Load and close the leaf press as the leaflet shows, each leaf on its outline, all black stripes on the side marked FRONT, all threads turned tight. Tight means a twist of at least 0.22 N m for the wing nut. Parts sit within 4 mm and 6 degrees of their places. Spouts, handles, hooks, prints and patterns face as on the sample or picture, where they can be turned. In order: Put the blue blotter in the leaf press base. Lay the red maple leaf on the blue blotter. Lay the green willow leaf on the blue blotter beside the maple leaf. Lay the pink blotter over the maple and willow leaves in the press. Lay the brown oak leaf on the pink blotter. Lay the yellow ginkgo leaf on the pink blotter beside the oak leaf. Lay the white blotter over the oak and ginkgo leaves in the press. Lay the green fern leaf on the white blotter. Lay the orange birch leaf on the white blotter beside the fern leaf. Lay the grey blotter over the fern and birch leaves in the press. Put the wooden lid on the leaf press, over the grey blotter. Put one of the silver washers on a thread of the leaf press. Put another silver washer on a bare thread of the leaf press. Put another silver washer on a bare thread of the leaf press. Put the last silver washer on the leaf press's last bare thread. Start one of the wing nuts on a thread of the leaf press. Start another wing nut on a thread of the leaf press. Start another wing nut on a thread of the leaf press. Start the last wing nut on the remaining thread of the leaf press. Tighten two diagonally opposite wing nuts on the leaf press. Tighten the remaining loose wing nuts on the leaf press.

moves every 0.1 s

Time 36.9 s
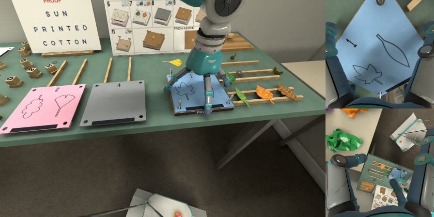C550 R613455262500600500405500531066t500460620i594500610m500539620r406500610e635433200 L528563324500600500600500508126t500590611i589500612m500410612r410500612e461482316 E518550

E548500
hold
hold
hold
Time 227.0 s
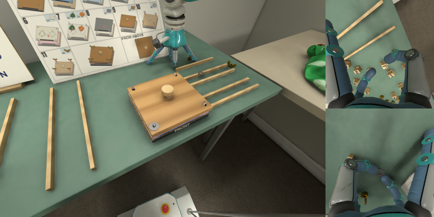C550 R506567368500600500491500600015t500485610i593500611m500514611r409500613e560492323 L400534255500600500564500424026t500520611i595500610m500480611r410500614e359454202 E480550

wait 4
R500501499
hold
hold
R501491499
R501479499
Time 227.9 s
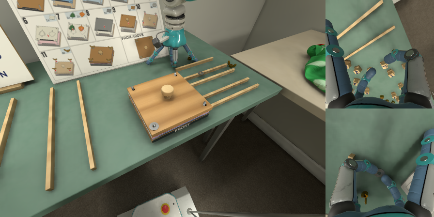C550 R506565367500600500491500600015t500485610i591500613m500514611r411500615e561492323 L400534255500600500564500424026t500520611i595500610m500480611r410500614e359454202 E480550

R500463498i495500504r502500501
R500451494500498500500i494500504m500495497
R500447483500494501500
R501452470499490502500i498500501
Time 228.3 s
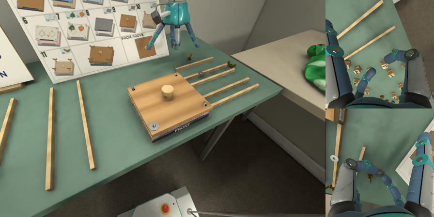C550 R506550366500600500489500599015t500485610i586500617m500514611r416500618e568483326 L400534255500600500564500424026t500520611i595500610m500480611r410500614e359454202 E480550

R502467454499485502500i499500501
R502484444499482502500i498500501
R502500442498481502500
R502511448498482502500i500500499
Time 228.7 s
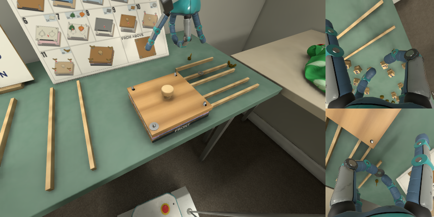C550 R507539343496600499463500593015t500485610i582500619m500514611r417500619e580481326 L400534255500600500564500424026t500520611i595500610m500480611r410500614e359454202 E480550

R501520467499489502500i499500500
R500524486499495501500i498500501
R499519496
R500510499
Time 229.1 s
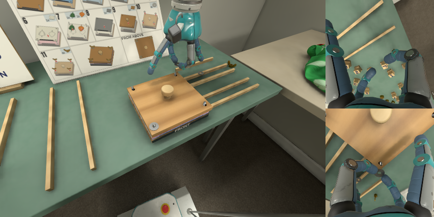C550 R508548334495600497453500588015t500485610i581500619m500514611r417500619e582486324 L400534255500600500564500424026t500520611i595500610m500480611r410500614e359454202 E480550

R501504499
hold
hold
hold
R497501500
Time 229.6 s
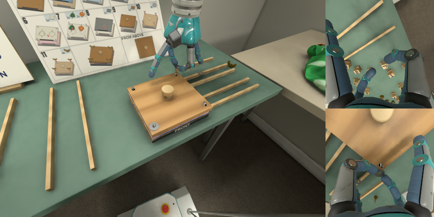C550 R508549334495600497453500588015t500485610i580500620m500514611r417500619e582486324 L400534255500600500564500424026t500520611i595500610m500480611r410500614e359454202 E480550

R494504500
R496506500
R499506500
R501505500
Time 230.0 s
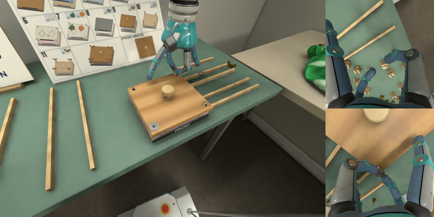C550 R506552334495600497453500588015t500485610i580500620m500514611r417500619e580488323 L400534255500600500564500424026t500520611i595500610m500480611r410500614e359454202 E480550

R500504499
R500503499
R500503499
R500504499
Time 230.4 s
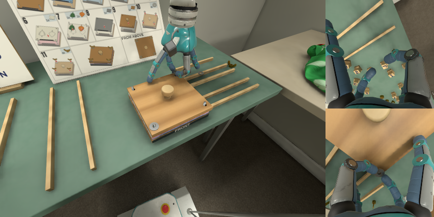C550 R506554334495600497453500588015t500485610i580500620m500514611r417500619e580489323 L400534255500600500564500424026t500520611i595500610m500480611r410500614e359454202 E480550

R500504499
R500502500
R501501500
hold
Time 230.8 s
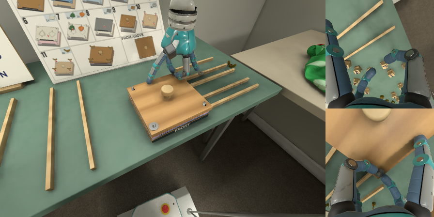C550 R506555334495600497453500588015t500485610i581500619m500514611r417500619e580489323 L400534255500600500564500424026t500520611i595500610m500480611r410500614e359454202 E480550

hold
Rt500503499m500496498r497500498
Rt500501499i499500500m500499499r499500499
Rt500499500i499500500m500501500r499500500
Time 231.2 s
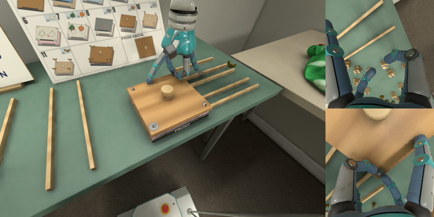C550 R506555334494600497453500588015t500485611i582500619m500514611r418500619e580490323 L400534255500600500564500424026t500520611i595500610m500480611r410500614e359454202 E480550

Rt500497500i499500500m500502500
R500499499t500496500m500504500r499500499
R500499499i499500501m500504500
Rm500504500
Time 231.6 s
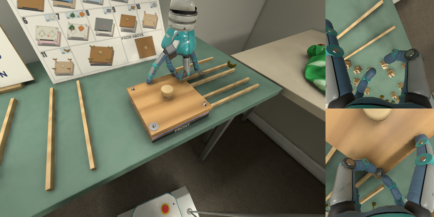C550 R506556334495600497453500588022t500482611i582500618m500516611r418500619e580490323 L400534255500600500564500424026t500520611i595500610m500480611r410500614e359454202 E480550

Rr498500499
Ri500500501
hold
Rr501500501
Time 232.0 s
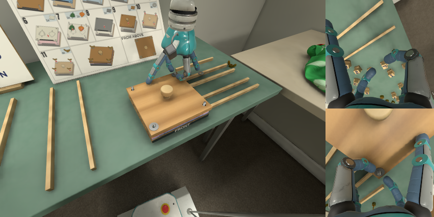C550 R506556334495600497453500588025t500481611i584500618m500519611r416500618e580490323 L400534255500600500564500424026t500520611i595500610m500480611r410500614e359454202 E480550

Ri499500500r501500500
Ri498500501
R500498499t500499500i499500500m500501500
R500490499
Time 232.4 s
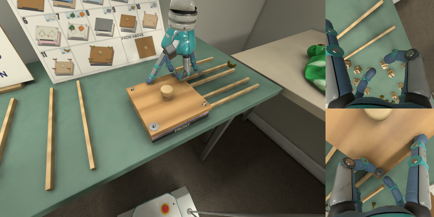C550 R506555334495600497453500588025t500481611i582500619m500519611r420500620e580489323 L400534255500600500564500424026t500520611i595500610m500480611r410500614e359454202 E480550

R501479500i500500499e501493502
R502465501501501499500i504500497r494500496e504487503
R506458503501502499500i510500493m500501500r493500495
R522466512501507499500i511500493r489500492
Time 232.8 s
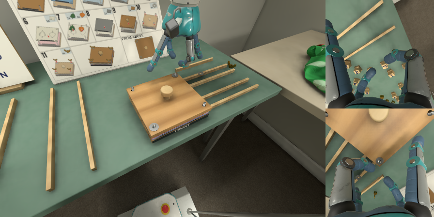C550 R507543335496600498454500589027t500480611i580500620m500520611r419500620e582484324 L400535255500600500564500424026t500520611i595500610m500480611r410500614e359454202 E480550

R538480521501513498500i516500488
R547494525501516497500r486500489
R547506524501515497500i508500494
R532525516500510498500i506500495r491500492
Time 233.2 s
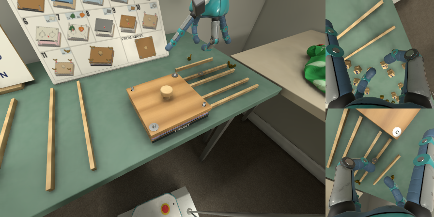C550 R525540345499600500474500596027t500480611i593500612m500521611r410500614e595479322 L400535255500600500564500424026t500520611i595500610m500480611r410500614e359454202 E480550

R515539508500504499500i503500497r494500495
R505538502i502500498r495500496
R501527500
R500515499
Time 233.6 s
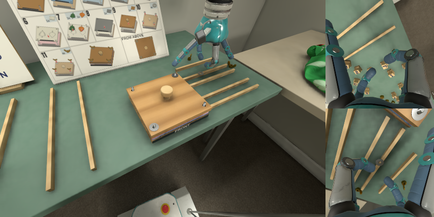C550 R529555347500600499477500597027t500480611i596500609m500521611r406500610e595486320 L400535255500600500564500424026t500520611i595500610m500480611r410500614e359454202 E480550

R500507499r498500498
R500503499
R500501499
Rr498500498
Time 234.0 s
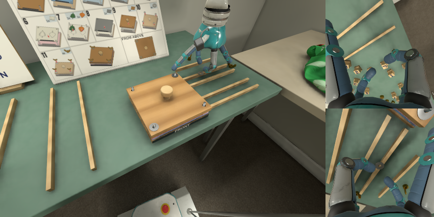C550 R529557347500600500477500597027t500480611i596500609m500521611r405500610e595487320 L400535255500600500564500424026t500520611i595500610m500480611r410500614e359454202 E480550

R500499499500501500500
hold
hold
R501503500
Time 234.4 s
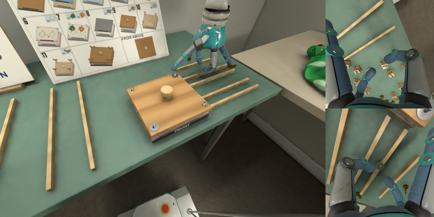C550 R529558347500600500478500598027t500480611i596500609m500521611r405500610e595487320 L400535255500600500564500424026t500520611i595500610m500480611r410500614e359454202 E480550

R501508500
R500511500
R500510500
R500508499
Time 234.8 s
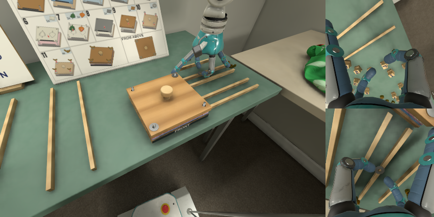C550 R529562347500600500478500598027t500480611i596500609m500521611r405500610e594490319 L400535255500600500564500424026t500520611i595500610m500480611r410500614e359454202 E480550

R500505499
R500502500
hold
hold
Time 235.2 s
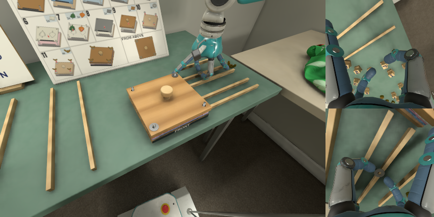C550 R529564348500600500478500598027t500480611i596500609m500521611r405500610e593490319 L400535255500600500564500424026t500520611i595500610m500480611r410500614e359454202 E480550

hold
Rt500504500m500495500r498500499
hold
hold
Rt500503500m500495500
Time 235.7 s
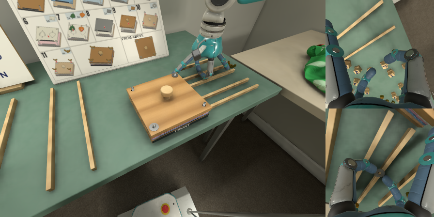C550 R529564348500600500478500598019t500484610i596500609m500516611r404500609e593490319 L400535255500600500564500424026t500520611i595500610m500480611r410500614e359454202 E480550

Rt500503500m500495500
Rt500503500m500495500
Rt500504500m500495500
Rt500500499m500498499
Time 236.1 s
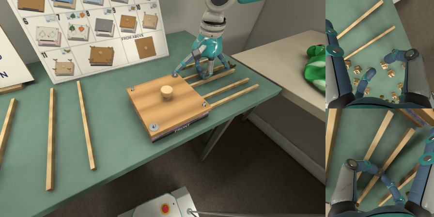C550 R529564348500600500478500598014t500486611i596500609m500513612r404500608e593490319 L400535255500600500564500424026t500520611i595500610m500480611r410500614e359454202 E480550

Rt500502498i497500503m500495496r503500503
Rt500503497i495500504r505500504
Rt500504498m500494497
Ri495500504r505500504
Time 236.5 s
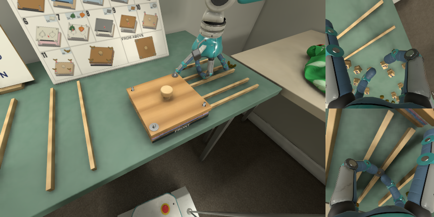C550 R529564348500600500478500598014t500485611i592500612m500512611r408500612e593490319 L400535255500600500564500424026t500520611i595500610m500480611r410500614e359454202 E480550

Ri495500504r505500504
Ri495500504r505500504
Ri494500504r506500504
R501494499r505500503
